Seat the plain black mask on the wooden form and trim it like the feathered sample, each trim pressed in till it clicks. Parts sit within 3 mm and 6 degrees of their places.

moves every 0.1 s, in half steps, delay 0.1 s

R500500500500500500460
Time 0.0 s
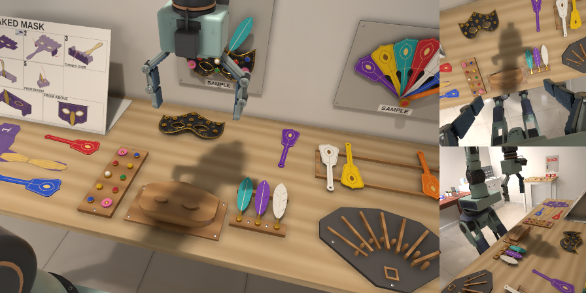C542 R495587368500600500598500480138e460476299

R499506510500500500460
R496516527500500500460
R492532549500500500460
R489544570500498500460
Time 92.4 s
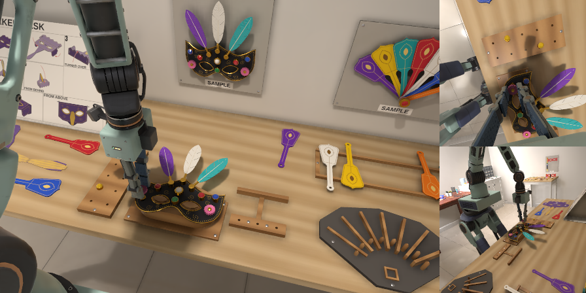C542 R462637365500600500523500597022e470489326

hold
R500500500
hold
R500506500
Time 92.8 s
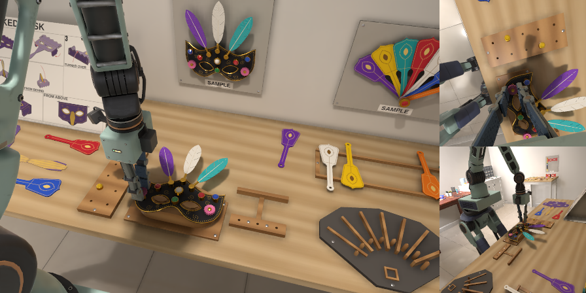C542 R462638365500600500523500597022e470490326

R499512498500498500500
R499514498
R499514498
R500514500
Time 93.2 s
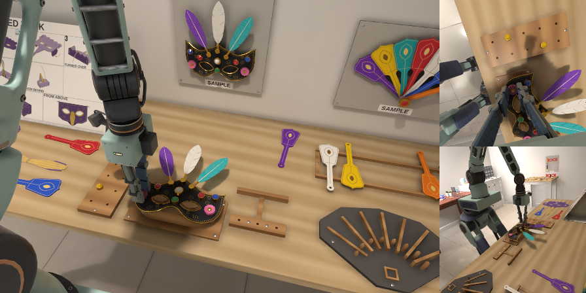C542 R462640365500600500522500598022e470491328

R500516500
R503518501
R501524502
hold
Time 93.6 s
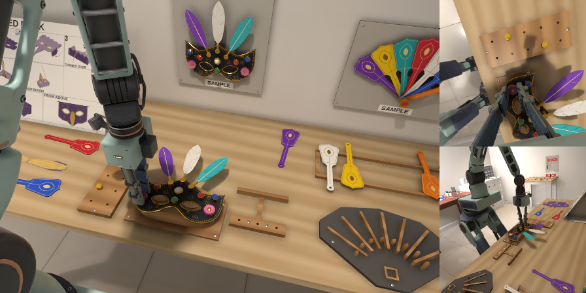C542 R462642365500600500522500598022e469492330

R502524499
hold
hold
R502512499
R502502499500500500510
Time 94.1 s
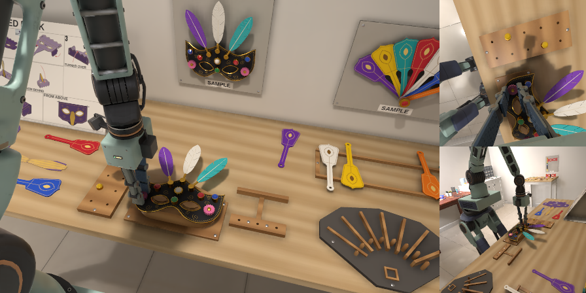C542 R462642365500600500522500598022e469492330

R502500499500500500507
hold
hold
R501496502
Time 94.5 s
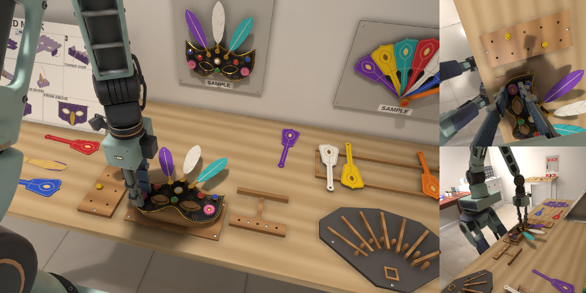C542 R462642365500600500522500598029e470492329

R501480502
R499460498500500500531
R496436483
R493420468
